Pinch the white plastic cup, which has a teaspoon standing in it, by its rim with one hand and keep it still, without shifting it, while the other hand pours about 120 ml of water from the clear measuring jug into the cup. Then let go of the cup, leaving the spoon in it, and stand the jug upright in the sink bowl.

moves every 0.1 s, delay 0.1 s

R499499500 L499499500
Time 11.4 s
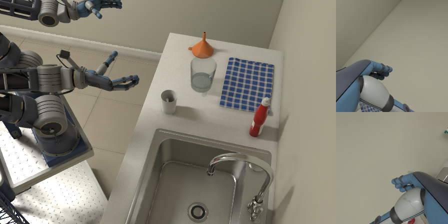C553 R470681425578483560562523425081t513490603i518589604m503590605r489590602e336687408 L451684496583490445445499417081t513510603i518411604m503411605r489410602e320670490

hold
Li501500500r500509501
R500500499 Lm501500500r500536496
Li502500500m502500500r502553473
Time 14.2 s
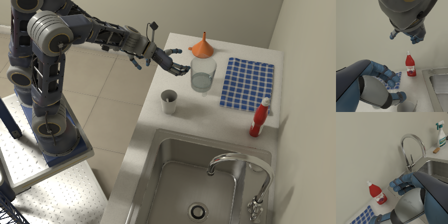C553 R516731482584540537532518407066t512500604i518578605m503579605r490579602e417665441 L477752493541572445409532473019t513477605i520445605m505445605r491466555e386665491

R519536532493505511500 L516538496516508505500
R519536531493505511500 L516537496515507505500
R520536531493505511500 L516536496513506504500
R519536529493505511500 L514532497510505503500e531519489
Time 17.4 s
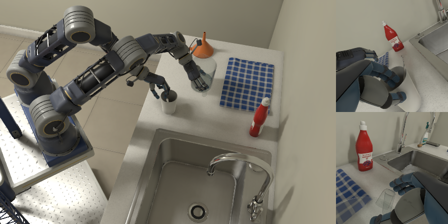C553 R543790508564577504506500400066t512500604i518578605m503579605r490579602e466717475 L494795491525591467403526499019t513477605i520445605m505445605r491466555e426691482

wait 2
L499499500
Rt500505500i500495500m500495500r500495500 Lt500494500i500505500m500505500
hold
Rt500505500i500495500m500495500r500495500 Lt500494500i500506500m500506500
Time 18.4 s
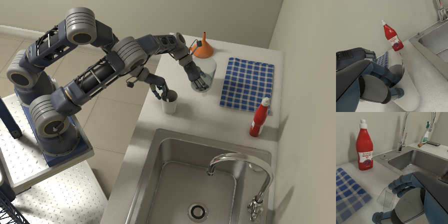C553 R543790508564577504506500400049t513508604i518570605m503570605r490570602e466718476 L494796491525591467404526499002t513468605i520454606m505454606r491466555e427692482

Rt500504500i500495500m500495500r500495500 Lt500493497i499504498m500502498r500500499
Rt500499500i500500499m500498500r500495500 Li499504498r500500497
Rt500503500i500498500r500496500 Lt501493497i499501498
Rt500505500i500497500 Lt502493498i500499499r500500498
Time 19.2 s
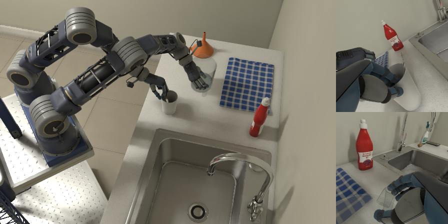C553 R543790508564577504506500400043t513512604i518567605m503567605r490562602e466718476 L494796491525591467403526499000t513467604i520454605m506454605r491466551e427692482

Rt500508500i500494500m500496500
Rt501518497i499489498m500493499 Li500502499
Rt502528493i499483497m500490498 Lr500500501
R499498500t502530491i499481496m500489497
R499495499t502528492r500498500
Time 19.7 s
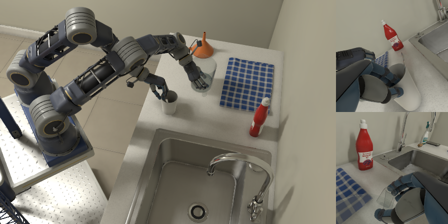C553 R543790508564577504506500400041t513513604i518566605m503567605r490561602e466718476 L494796491525591467404526499000t513468605i520455605m506454605r491465550e427692482

R500491498t502521495i500485497m500490498
R502486497500499501500t503523495i500484497m501490498
R505485493500496503500t504527493i500483496m501489497r500496499
R510485488500492504500t506531491i499482496r500495499
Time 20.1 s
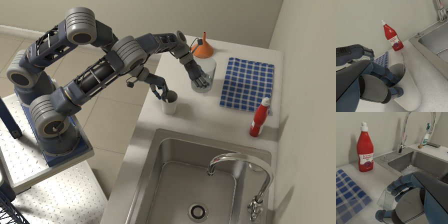C553 R544787508563578504507499400041t510513604i518565605m504566605r490559602e466717475 L494796491525591467403526499000t513468605i520455605m506454605r491465551e427692482

R516489482500488505500t508532490m500488497r500497499
R520491480501486505500r500501500
R521494478501484503500t509532490r500503501
R521496479501482501500t509532490r500501500
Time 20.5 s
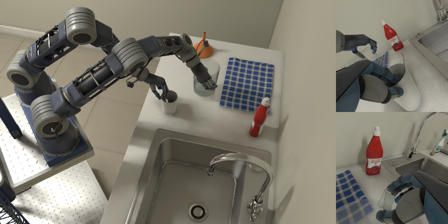C553 R552784499555582516528500404040t510513604i518565605m504566605r490557602e468710464 L494796491525591467404526499000t513468605i520455605m506454605r491465551e427692482

R521498481501482501500
R520498483501482501500
R518497485501482500500
R515497486501482500500
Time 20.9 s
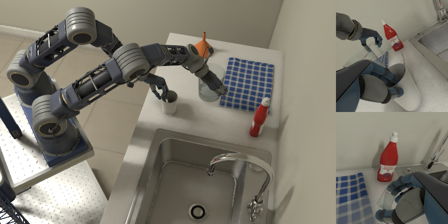C553 R560784493549582528550500413040t511513604i518565605m504566605r490557601e469707456 L494796491525591467404526499000t513468605i520455605m506454605r491465551e427692482

R513498488501482500500t509532490r500499500
R512497490501482500500
R510496493500482500500
R507494495500483499500
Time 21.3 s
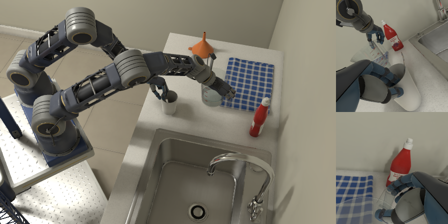C553 R566784489540582540571499430040t512513605i518565605m504566605r490556601e471706446 L494796491525591467404526499000t513468605i520455605m506454605r491465551e427692482

R505491497499483497500
R504488498497484494500r500501500
R502486499496485492500
R499485500495486492500
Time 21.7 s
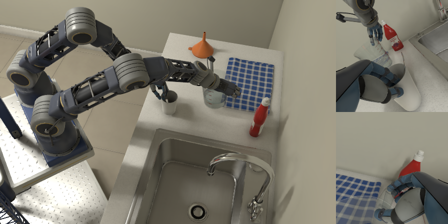C553 R569780489535581546587489452040t513513605i518565605m504566605r490557601e470703440 L494796491525591467403526499000t513468605i520455605m506454605r491465551e427692482

R496484501495486491500
R494484502496486490500
R491486504497486490500
R489488504497487490500m500489497r500499500
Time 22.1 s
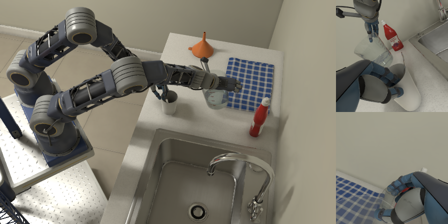C553 R568774489537580547592475469040t513513605i518565605m503565605r490557601e470702435 L494796491525591467403526499000t513468605i520455605m506454605r491465551e427692482

R486489505498487489500 Lt501495499i500501500
R483490505499486489500
R480491506499486489500
R477492506499486489500
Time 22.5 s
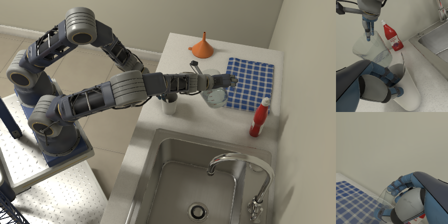C553 R562771492540575552591459489040t514513605i518565605m503565605r490556601e470703422 L494796491525591467403526499000t513467605i520454606m506454605r491465551e427692482

R475493507500486489500t504532490r500501500
R473493507500486488500e501516469
R471494507501487488500
R471494505502488488500
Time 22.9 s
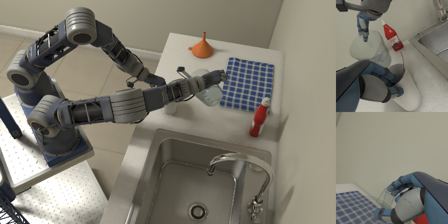C553 R551768495542568560582444507040t514513605i517565605m503565605r490557601e470708410 L494796491525591467403526499000t513467605i520454606m506454605r491465551e427692482

R473494503502491488500
R476494501502494488500r500499500
R482494500502497490500
R488495499501498493500
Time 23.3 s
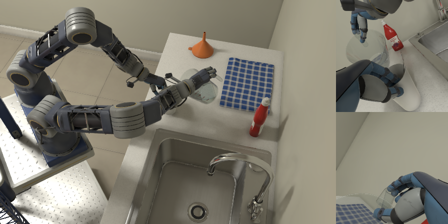C553 R541766496546559567570430514040t515513605i517565605m503565605r490557601e470713400 L494796491525591467403526499000t513467605i520454606m506454605r491465551e427692482

R493497500501499496500t502532490
hold
Rr500501500
hold
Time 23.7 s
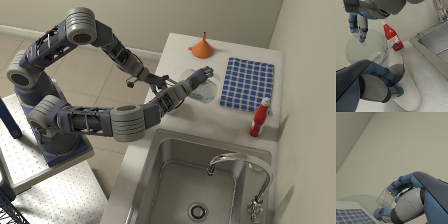C553 R539765496548555568566426513040t514513605i517565605m503565605r490556601e470715399 L495796491525591467403526499000t513467605i520454606m506454605r491465551e427692482

hold
R495496499499500498500
R492495498499499495500
R490494497499498493500r500499500
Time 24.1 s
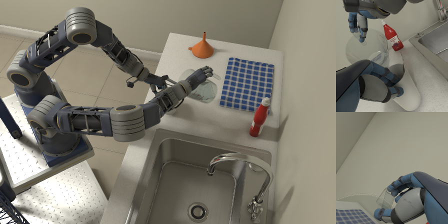C553 R538765496549555567564425514040t514513605i517565605m503565605r490557601e470715399 L494796491525591467403526499000t513467605i520454606m506454605r491465551e427692482

R488494497500498491500
R487492498501499490500
R487491498501500490500
R489490498502500491500
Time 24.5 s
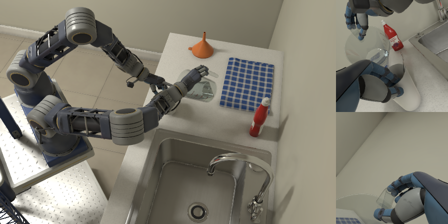C553 R534762495555548569554417515040t514513605i517565605m503565605r490556601e470716396 L494796491525591467403526499000t513467605i520454606m506454605r491465551e427692482

R490492498502500492500t502532490r500501500
R491493499501500493500
R493494499501500494500
R495496499501500496500
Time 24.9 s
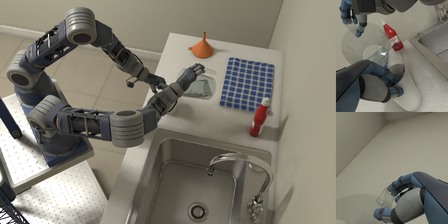C553 R530760494560540570544411513040t514513605i517565605m503565605r490557601e470717395 L494796491525591467403526499000t513467605i520454606m506454605r491465551e427692482

R496497499501500497500
R496496499500500497500t501532490r500499500
R496496499500500497500
R495496499501500497500e501505497
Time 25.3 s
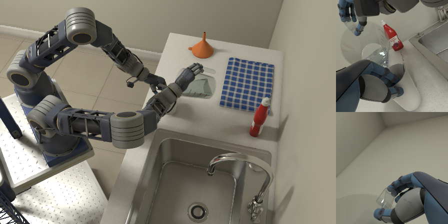C553 R529759494561537570540409512040t514513605i517565605m503565605r490557601e470718395 L494796491525591467403526499000t513467605i520454606m506454605r491465551e427692482

R495497499501500497500
R496497499500500497500
R496497500500500497500t501532490r500501500
R495496500501500497500
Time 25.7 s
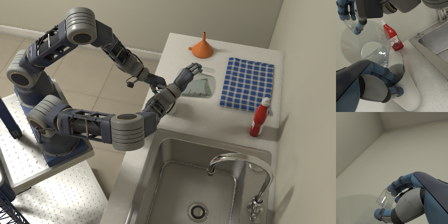C553 R528758494563534570537408512040t513513605i517565605m503565605r490556601e470719394 L494796491525591467403526499000t513467605i520454606m506454605r491465551e427692482

R495497500501500497500
R496497499500500497500
R496497499500500497500
R496496499r500499500
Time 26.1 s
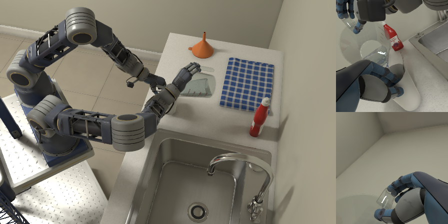C553 R527757493564531570533406511040t513513604i517565605m503565605r490557601e470720394 L494796491525591467403526499000t513467605i520454606m506454605r491465551e427692482

R496496500501500497500
R496496500
R496497499500500497500
R496497499
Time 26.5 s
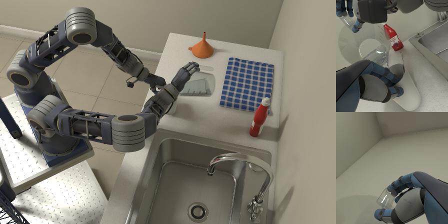C553 R526756493565528570530405510040t513513604i517565605m503565605r490556601e470721393 L494796491525591467403526499000t513467605i520454606m506454605r491465551e427692482

R497498499500500498500t501532490r500501500
hold
hold
hold
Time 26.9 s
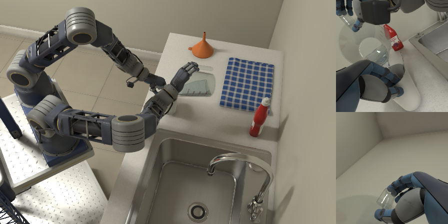C553 R525756493566527570528405510040t512513604i517565605m503565605r490557601e470721393 L494796491525591467403526499000t513467605i520454606m506454605r491465551e427692482

hold
Rr500499500
hold
Lt500495498i499503499m500501499
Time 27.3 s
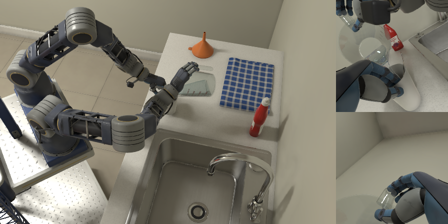C553 R525756493566527570528405510040t512513604i517565605m503565605r490557601e470721393 L494796491525591467403526499000t513467605i520454606m506454605r491465551e427692482

hold
R500499501500500501500
R502500501500500503500m501490497r500501500
R507503501499500507500
